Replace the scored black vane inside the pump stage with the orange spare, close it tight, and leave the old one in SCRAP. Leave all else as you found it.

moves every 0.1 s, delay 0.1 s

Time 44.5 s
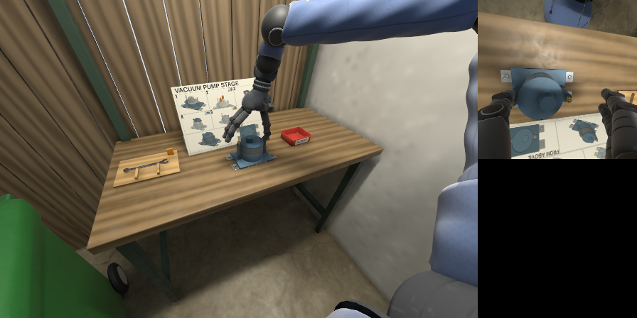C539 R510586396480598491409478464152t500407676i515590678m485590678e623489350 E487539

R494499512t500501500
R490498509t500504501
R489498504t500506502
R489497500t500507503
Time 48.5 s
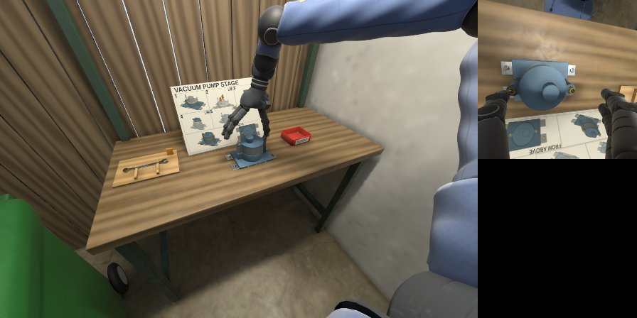C539 R507586400480598491410478462152t500402674i515590678m485590678e620488351 E487539

R492494502t500508503
R497492505t500508503
R509489497t500504502e509496492
R518488486t500499500
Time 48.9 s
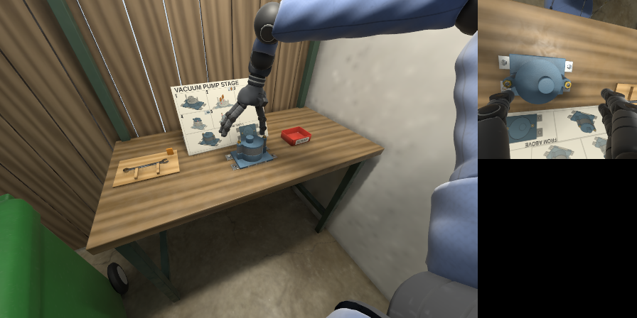C539 R507583401480597491410478462152t500410677i515590678m485590678e620487351 E487539

R511495476
R498506473
R492510486
R493508501
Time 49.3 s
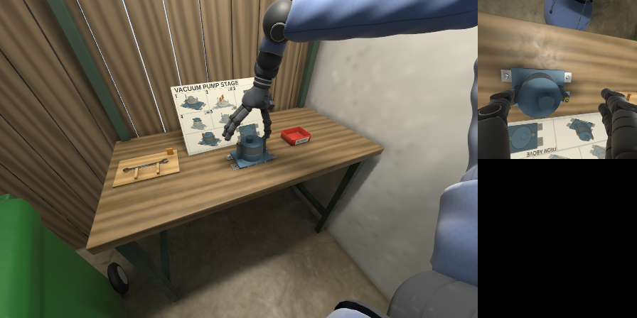C539 R509584393479597492410478462152t500408677i515590678m485590678e624488349 E487539

R499504507
R504501508
R504500511
R501500514t500495498e498500502
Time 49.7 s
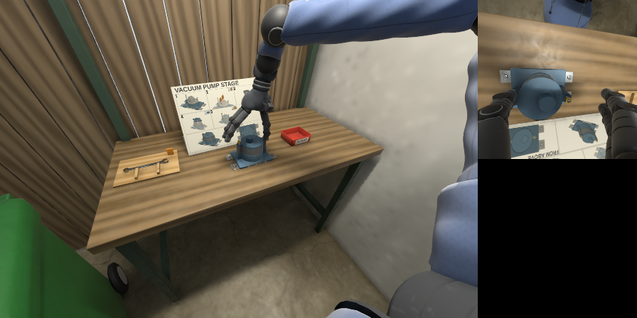C539 R510586395480598491409478465152t500411678i515590678m485590678e624489350 E487539

R494499516t500495498e494498503
R489498512
R488498504t500504502
R489496499t500506503
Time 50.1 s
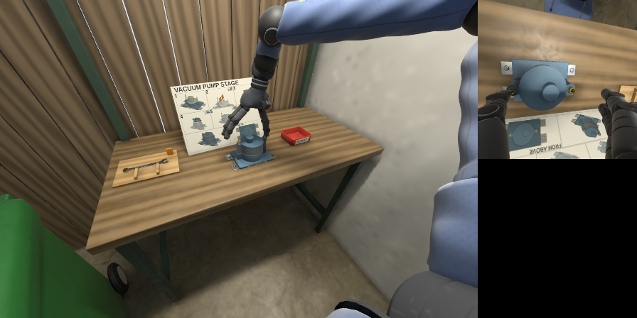C539 R507586400480598491410478463152t500402674i515590678m485590678e619488351 E487539

R492494502t500508504
R497491505t500508504
R509488497
R518487486t500500499
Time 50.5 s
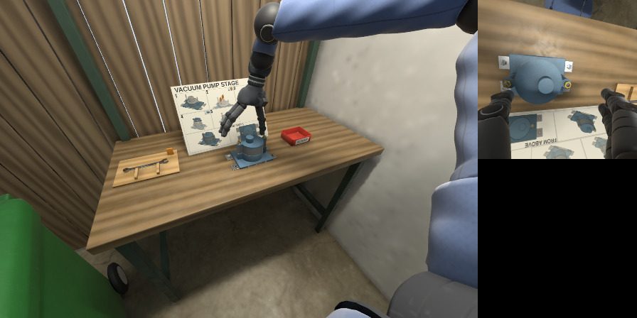C539 R507583401480597491410478462152t500410678i515590678m485590678e620487351 E487539

R511496476e519502489
R499507473t500498499e510504496
R492510486
R493507502
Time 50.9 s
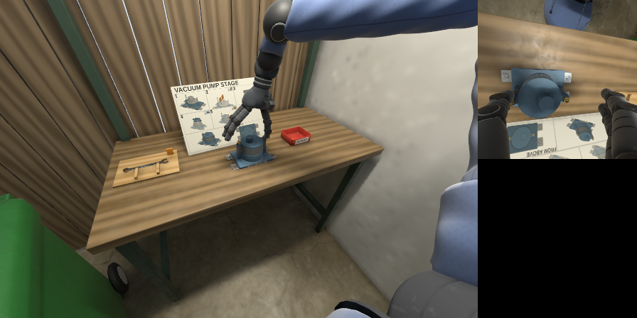C539 R509584393479597492410478462152t500408676i515590678m485590678e624488349 E487539

R499504507
R504501508
R504501512
R501500514t500496498
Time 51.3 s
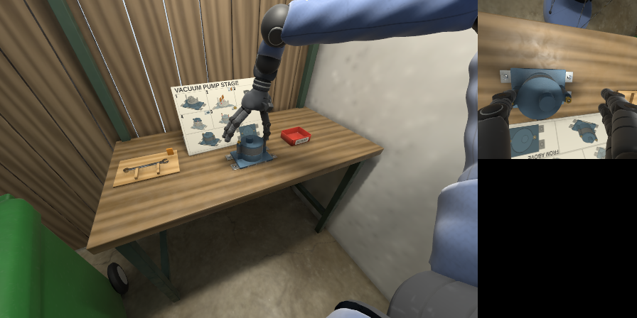C539 R510586396480598491409478465152t500409677i515590678m485590678e623489350 E487539

R494499514t500498499
R489498510
R488497504t500505502
R489496500t500507503
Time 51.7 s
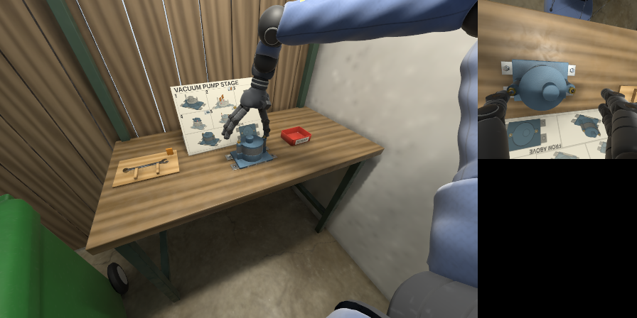C539 R507586400480598491410478462152t500402674i515590678m485590678e620488351 E487539

R492494502t500508504
R496492505t500508504
R508488497e508496493
R518487486t500499500e520497486
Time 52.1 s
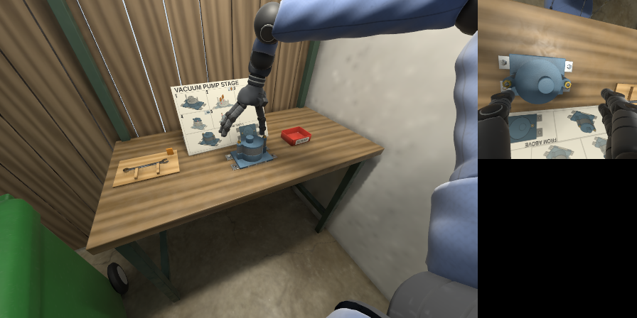C539 R507583401480597491410478462152t500411678i515590678m485590678e620487351 E487539

R512495476t500498499e520503489
R499507473t500498499e510507497
R492510486e500506504
R493508502e496505506
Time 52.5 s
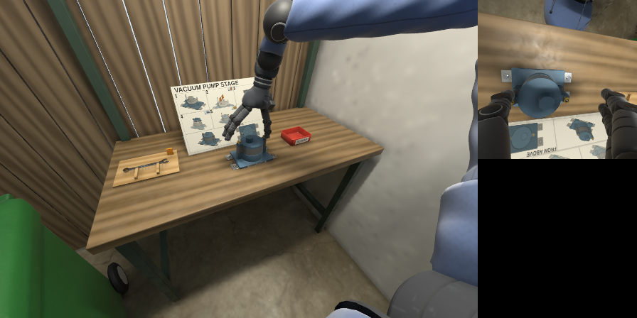C539 R509584393479597492410478462152t500408677i515590678m485590678e624488349 E487539

R499504507
R504501508
R504500512t500497498
R501500514t500494497
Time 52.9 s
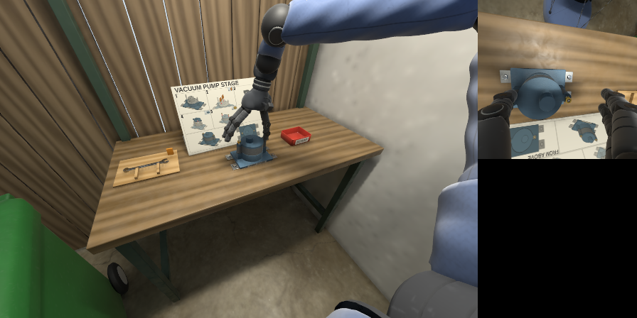C539 R510585395480598491409478465152t500413679i515590678m485590678e623489350 E487539

R494500516t500492497
R489499513t500498499
R488497504t500503502
R489496499t500505503
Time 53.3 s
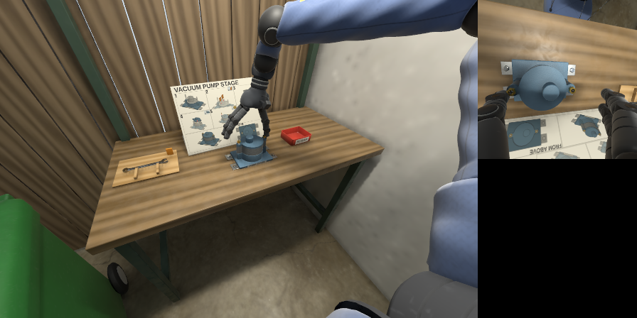C539 R507586400480598491410478463152t500401673i515590678m485590678e620488351 E487539

R492494502t500507503
R497491506t500508504
R512489499t500505502e510497492
R525488491t500501500e523498485
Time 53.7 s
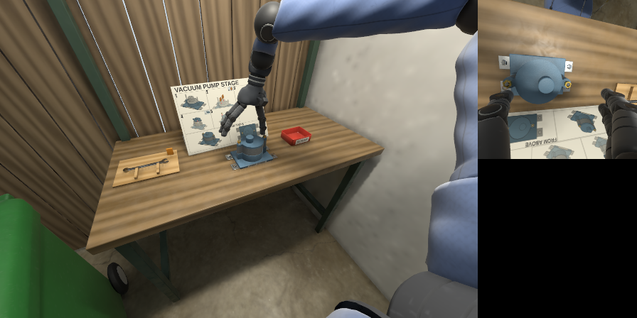C539 R508583401480597491410478462152t500409677i515590678m485590678e620487350 E487539

R519490491
hold
R498499499t500499500
hold
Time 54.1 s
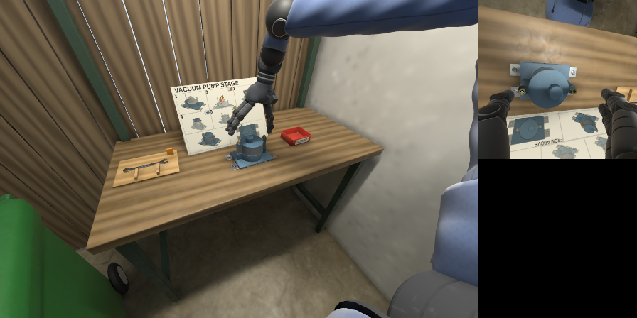C539 R512581399479597491410477462152t500408677i515590678m485590678e624487348 E487539

R498499496
R493503483
R488508473
R488509484
